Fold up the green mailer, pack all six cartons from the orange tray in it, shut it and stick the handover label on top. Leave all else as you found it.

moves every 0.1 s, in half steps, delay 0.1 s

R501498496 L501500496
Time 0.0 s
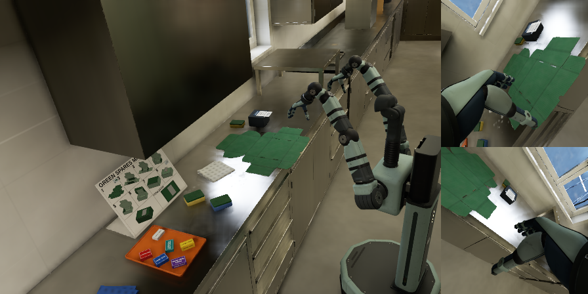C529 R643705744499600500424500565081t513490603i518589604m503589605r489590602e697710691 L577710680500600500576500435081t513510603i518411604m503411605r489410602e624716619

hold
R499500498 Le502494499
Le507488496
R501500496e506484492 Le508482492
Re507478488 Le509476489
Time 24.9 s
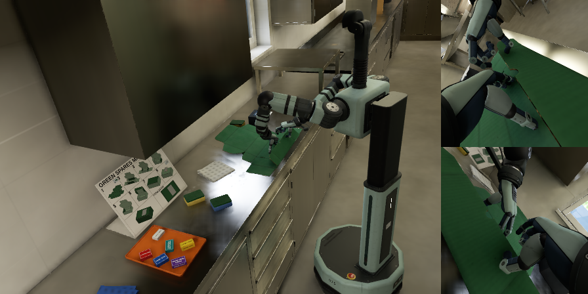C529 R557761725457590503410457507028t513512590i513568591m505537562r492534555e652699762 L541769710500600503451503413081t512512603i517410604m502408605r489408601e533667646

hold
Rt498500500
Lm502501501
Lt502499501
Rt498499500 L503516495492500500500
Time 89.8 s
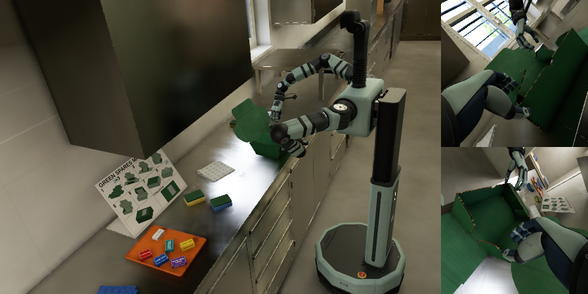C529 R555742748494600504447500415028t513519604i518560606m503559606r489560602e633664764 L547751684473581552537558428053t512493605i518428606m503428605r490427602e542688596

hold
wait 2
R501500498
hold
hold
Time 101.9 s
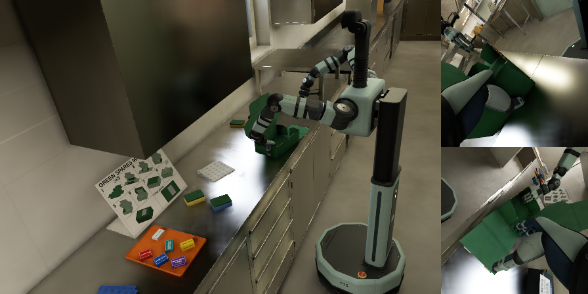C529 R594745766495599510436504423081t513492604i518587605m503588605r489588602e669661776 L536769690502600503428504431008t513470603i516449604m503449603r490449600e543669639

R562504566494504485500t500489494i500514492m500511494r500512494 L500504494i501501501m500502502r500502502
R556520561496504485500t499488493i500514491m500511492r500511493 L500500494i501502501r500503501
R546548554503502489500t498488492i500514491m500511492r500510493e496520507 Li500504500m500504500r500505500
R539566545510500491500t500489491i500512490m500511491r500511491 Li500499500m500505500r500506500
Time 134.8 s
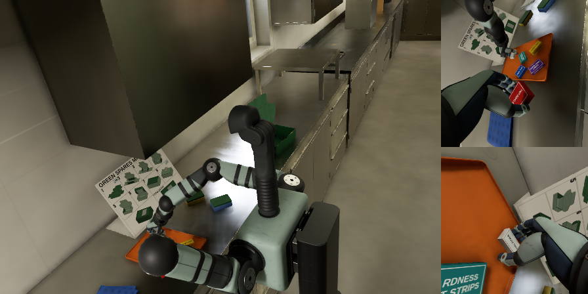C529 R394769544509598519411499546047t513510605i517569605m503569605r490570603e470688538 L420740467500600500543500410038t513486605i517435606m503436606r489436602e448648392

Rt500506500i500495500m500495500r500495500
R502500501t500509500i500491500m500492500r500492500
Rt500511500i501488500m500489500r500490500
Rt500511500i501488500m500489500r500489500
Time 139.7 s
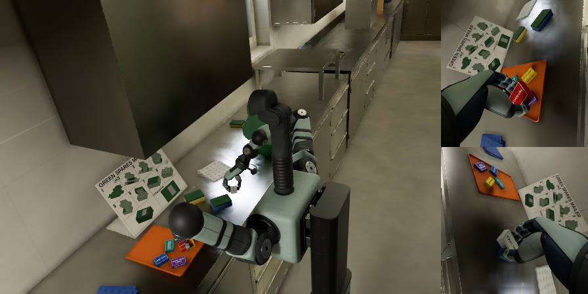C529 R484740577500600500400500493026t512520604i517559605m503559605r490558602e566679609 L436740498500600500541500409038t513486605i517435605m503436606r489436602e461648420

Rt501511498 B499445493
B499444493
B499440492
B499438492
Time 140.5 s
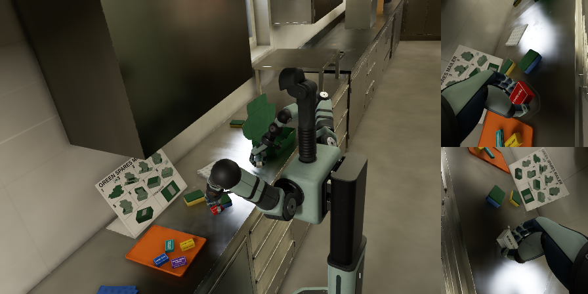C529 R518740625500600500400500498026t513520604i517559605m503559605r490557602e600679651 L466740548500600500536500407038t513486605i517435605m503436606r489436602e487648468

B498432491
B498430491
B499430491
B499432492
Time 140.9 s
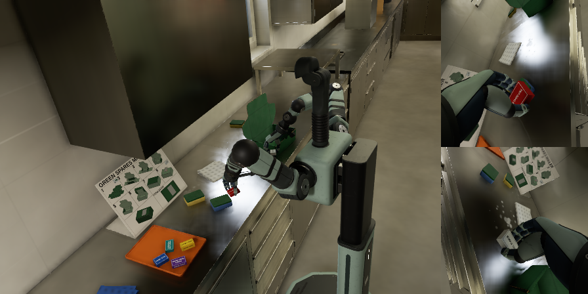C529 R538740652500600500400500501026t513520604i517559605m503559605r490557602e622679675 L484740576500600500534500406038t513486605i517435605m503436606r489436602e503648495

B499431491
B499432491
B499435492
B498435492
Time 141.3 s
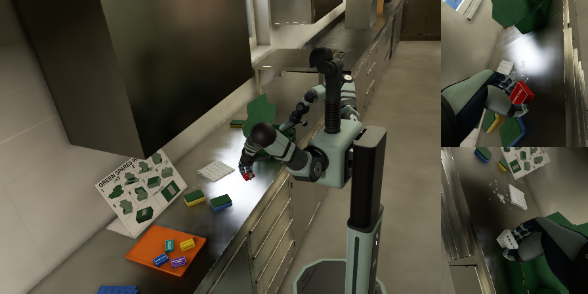C529 R559740678500600500400500504026t513520604i517559605m503559605r490557602e642679699 L503740604500600500531500405038t513486605i517435605m503436606r489436602e519648522

B498438492
B499440492
B499443493
B499445493
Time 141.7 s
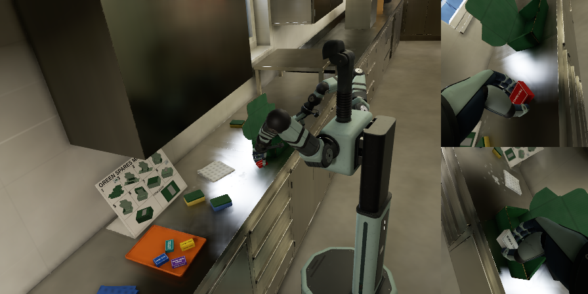C529 R579740700500600500400500506026t513520604i517559605m503559605r490557602e663679720 L521740628500600500529500404038t513486605i517435605m503436606r489436602e535648546

B499448493
B499451493
B500456494
B500459495
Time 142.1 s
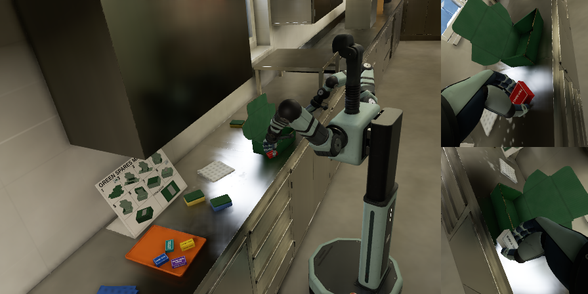C529 R595740719500600500400500508026t513520604i517559605m503559605r490557602e680679737 L536740647500600500527500404038t513486605i517435605m503436606r489436602e549648566

B499462496
B499467496
B500471496
Rt499511498 B500476497
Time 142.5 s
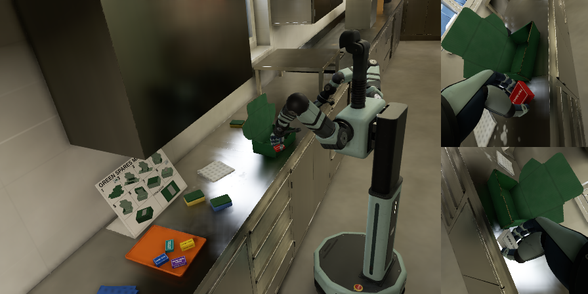C529 R607740731500600500400500510026t513520604i517559605m503559605r490557602e693679749 L546740661500600500525500403038t513486605i517435605m503436606r489436602e559648580

B500481498
B500486498
B500490498
B500495499
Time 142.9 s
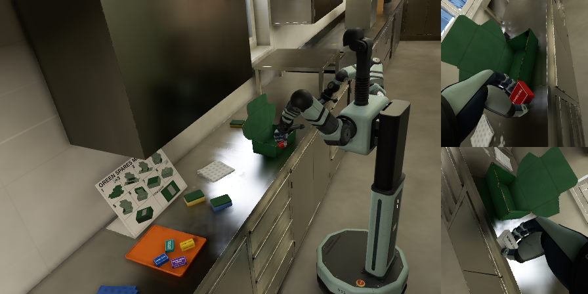C529 R612740738500600500401500510026t513520605i517559605m503559605r490557602e699679756 L552740668500600500525500403038t513486605i517435605m503436606r489436602e564648587

R501498496
hold
hold
hold
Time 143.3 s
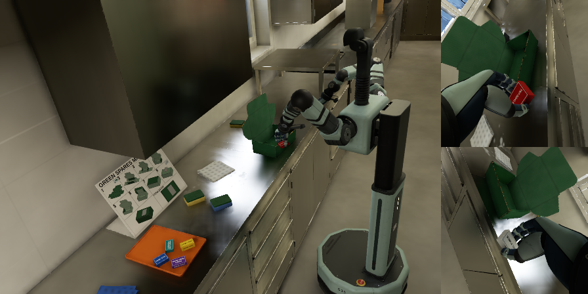C529 R613740738500600500401500510026t513520605i517559605m503559605r490557602e700679757 L552740668500600500525500403038t513486605i517435605m503436606r489436602e565648589

hold
R472500497504486499500 L492500523499514504500
R440502494506472500500 L480502547498528507500
R426506496508466500500 L472506557496534507500
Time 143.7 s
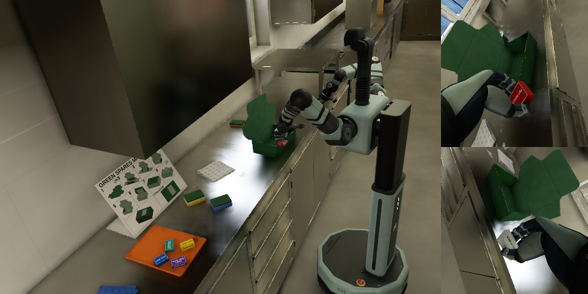C529 R609740738500600502400500503026t513520605i517559605m503559605r490557602e698677757 L551740671497600499517500402038t513486605i517435605m503436606r489436602e564648591

R424506496508466500500 L472506557498536509500
R429502493508466500500t500513496 L476504554498534509500t499486497i500505499m500508497r501502500
R433500492508466500500t500514496i500493498m500496499r500497499 L479502551498534509500t499484497i500506499r501503500
R434502493508466500500t500516495i500492498 L480502553498534509500t499482496i500507499m500509497
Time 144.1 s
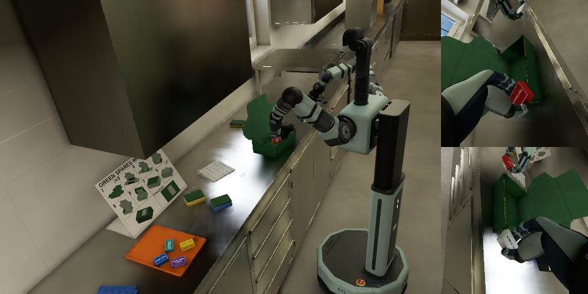C529 R592741737500600508403502477026t513521604i517559605m503559605r490557602e681673758 L544741684491600498491497400037t513486604i517436605m503437605r490436602e558650604

R432502494508468500500 L478502554498532509500
R430504495508468500500 L476504554498532509500
R430504495509466502500 L474504557498534509500r500503499
R432502494509466502500 L476504554498534509500
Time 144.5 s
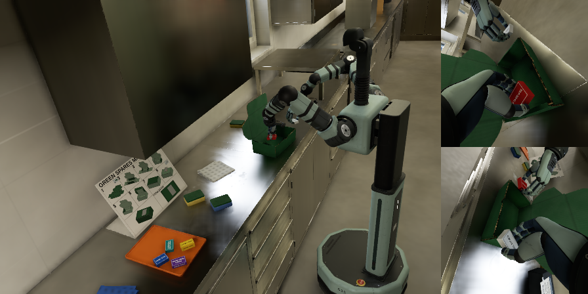C529 R576742737498599514412505453025t513521604i518559605m503559605r490557602e665671756 L538742697484599500466494406037t513486604i517436605m503437605r490437603e555653617

R432502496508468500500 L478502554498532509500
R432502494508466500500 L478502554498534509500
R432504496508466500500 L478504550498532507500
R431504496508468500500 L488502530499520504500
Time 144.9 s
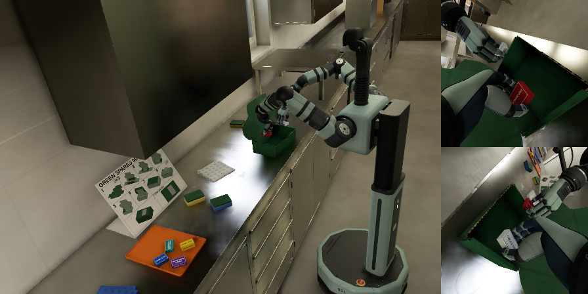C529 R560743736494598519427509432025t513521604i518559605m503559605r490557602e648671750 L532743709478597503444489418037t513486604i517436605m503437605r490437602e554658630

R434510495508470500500 L496506509
R454544500504480501500 L493540504t499485498i500505500m501508498r500502500
R473578507 L486580508t499488498i500503500m501507498
R489598511e471568506 L490598509t499487498
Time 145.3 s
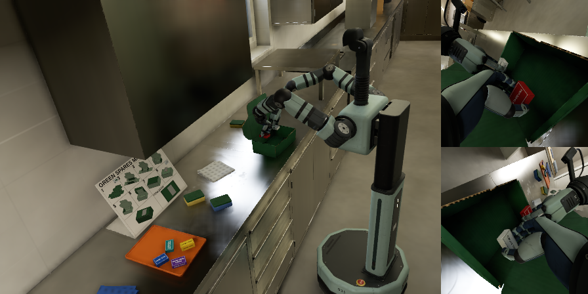C529 R548750736491597522440512421025t513521604i518559605m503559605r490557602e633675743 L530750712477597504440488421037t513486605i517436605m503437605r489437602e552663637

R498594507t500510498i500494499m500497499r500498499e477568508 L497594505
R502564499e487548506 L504564501
R505534496e492524500 L505534496
R505510496r500499500 L505512495
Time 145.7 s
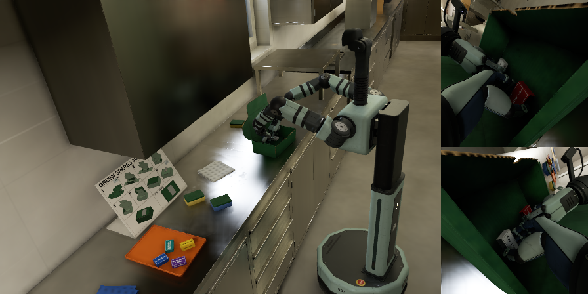C529 R546768738491597522440512421026t513520604i518559605m503559605r490557602e628688744 L528767714477597503440488421038t513486605i517436605m503437605r489437602e548674642

Lt499486497
R502502499 Lt499484497i501505499
L501504498498500501500t500482497m500508498
Rt500508498i500496499m500498499 Lt500486498m500506499
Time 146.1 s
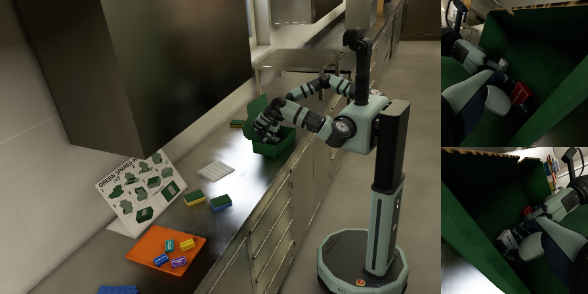C529 R547769737490597522440512421026t513520604i518559605m503559605r489558602e628689744 L529768714476597504440489421037t513486604i517436605m503437605r489437602e548675643

Rt500503500i500499500m500499500r500499500 L501504496t500495499i500501500m500502499r500501500
Rt500499500i500501500m500501500r500501500 Lt500501500i499500500m501500500r500499500
Li499499501m500499500
Ri500502500m500501500r500502500 Lt500501500i500498500m500499500r500499500
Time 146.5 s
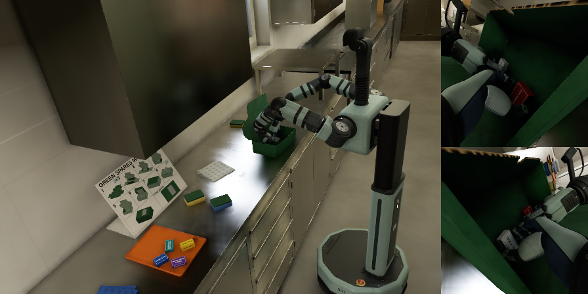C529 R547769737490597522440512421028t513519605i518559605m503559605r489558602e628689744 L529768714476597504440489421040t513488605i517436605m503436605r489436602e548675643

Rt500500499i500502500m500502500r500502500 Lm500498500r500498500
Rt500498500i500505500m500504500r500504500 Lt500502500i500495500m500497500r500496500
Rt500494500i500508501m500505500r500507500 Lt500505500i500492501m500494500r500493500
Rt500494500i500510501m500504500 Li501490501
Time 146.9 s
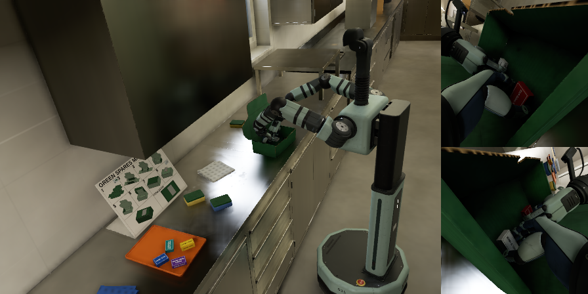C529 R547769738490597522440512421031t513517604i518560605m503562605r489561602e628689744 L529768714476597504440489421043t513490605i517435604m503434605r489433602e548675643

Rt500496500i500510501 Lt500502500i501489501
Rt500499500i500509500 Li502489500
Ri500508500 Li502488500
R502498499 L504502499i502488500
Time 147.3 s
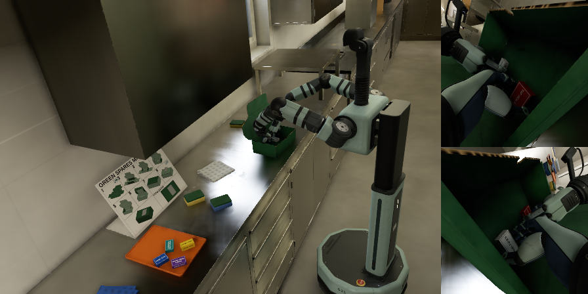C529 R547768737490597522440512421041t512513604i517566605m503565605r489566602e628689744 L528767714476597504440489421049t513493605i517432605m503429605r489429602e548675643

R502478499 L504482499i501488500
R502452499 L504456499
R507422496i500496500 L507422496i500502500
R516404489i500494500 L513402488i499507500
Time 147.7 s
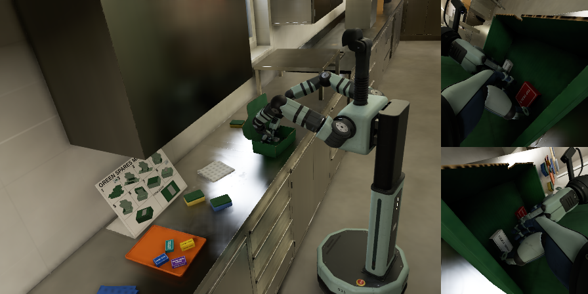C529 R547762738491597522440512421043t512513604i517572605m503565605r489566602e629685744 L528761714476597504440488421055t513493605i518421605m503429605r489429602e549672642

R522404483 L520404482i499508500e518448468
R530418481500502500500t500497500i500499500m500503500r500503500 L527420478500498500500t500502500i499503500m500497500r500498500e517454464
R547452489498514499500t500494500i500505500m500507500r500506500e547474520 L528452465501486496500
R562482499494528500500t500493500i500507500m500508500r500507500 L524482452500472492500i500499500m500498500
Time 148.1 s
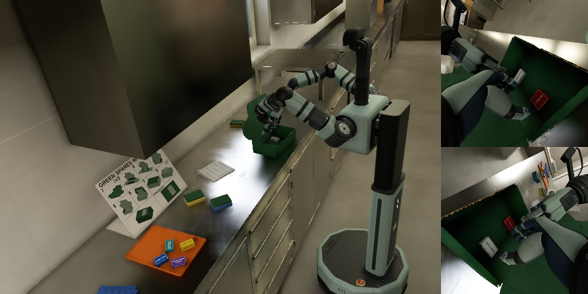C529 R552743734490597522438512422042t512512604i517567605m503566605r489567602e636673743 L533742710476597504441489420053t513493605i517428605m503428605r489428602e554660634

R568496506492532500500 L524496446502466491500
R572496505492534500500 L526496443504466493500
R573496502492534502500 L528496443504466491500
R571496501492532502500 L528496443502466491500
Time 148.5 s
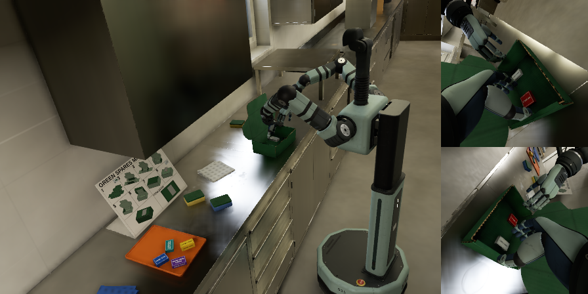C529 R567742735495598518421507439055t512506605i517573605m503573605r489573602e651671751 L539741698482598501463494407055t512494605i517427605m503427605r489427602e555654621

R569496504492532500500 L526496443502466491500
R570496505492534500500 L524496444502466491500
R569496504490534501500 L524496444502468491500
R569496504492532500500 L524496444502468491500
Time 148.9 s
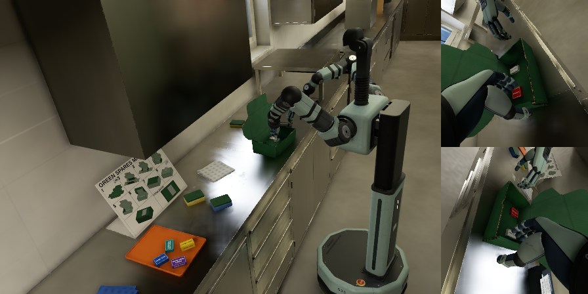C529 R583741736498599513408503461055t512506605i517573605m503573605r489573602e668671756 L544741685490599499488497401055t512494605i518427605m503427605r489427602e557650608

R569496504492532500500 L526496443502466493500
R571496503492534500500 L526496443504466493500
R572498505492534500500 L526496443504466491500
R570498505492532500500e566524500 L523496448502468491500e520500451
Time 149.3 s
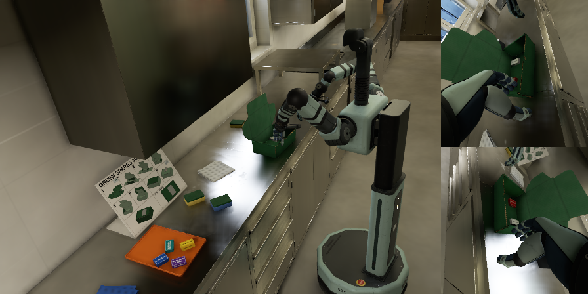C529 R598740737499600506401500486055t512506605i517573605m503573605r489573602e684673758 L550740673497600500513500401055t512494605i518427605m503427605r489427602e562649595

R569496504492532500500e566528498 L514498467501480496500
R565496503494530500500 L505500488
R540498503496520499500
hold
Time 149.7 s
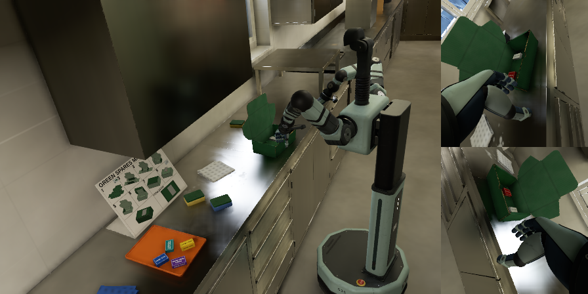C529 R612740737499600501400499509055t512506604i517573605m503573605r489573602e699678757 L553740667500600501525501403055t512494605i518427605m503427605r489427602e565649588

hold
hold
hold
hold
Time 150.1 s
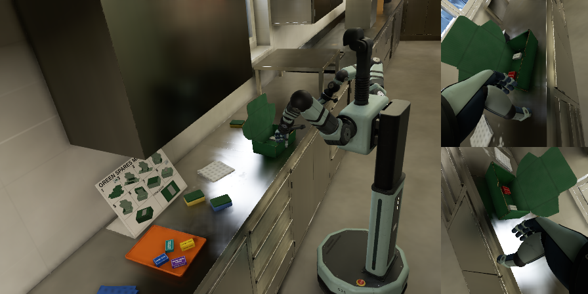C529 R612740738500600500401500510055t512506604i517573605m503573605r489573602e700679757 L552740668500600500525500403055t512494605i518427605m503427605r489427602e564649588

B500502501
B501509505
B501519509
R496498493 B501528514
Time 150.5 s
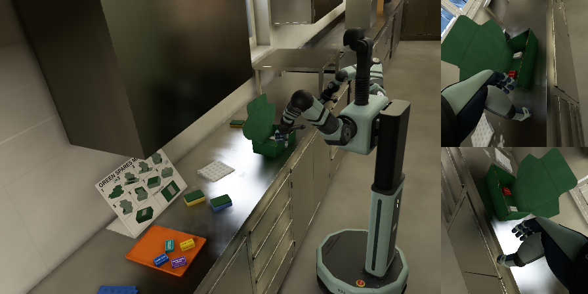C529 R611740736499600500400499509055t512506604i517573605m503573605r489573602e698679756 L551740666499600500526500403055t512494605i518427605m503427605r489427602e564649586

B502537519
B503546523
B503553526
B502557529
